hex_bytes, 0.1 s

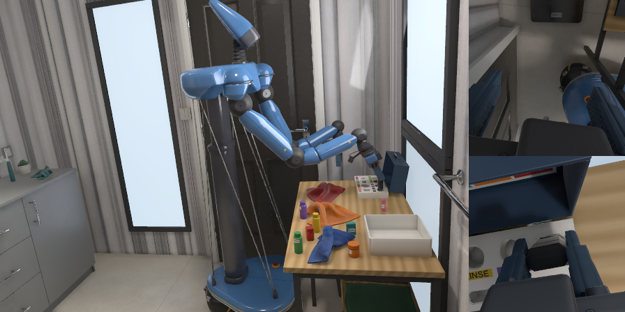R 638 613 1714, 41 91 -10, -23 0 -97, 40. L 575 677 2221, 0 100 0, -32 0 -95, 94. Base. Camera 712, -3 25 97, 99 11 0

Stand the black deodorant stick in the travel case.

7F77FD81F8008008009BD800800800800800800000800800800
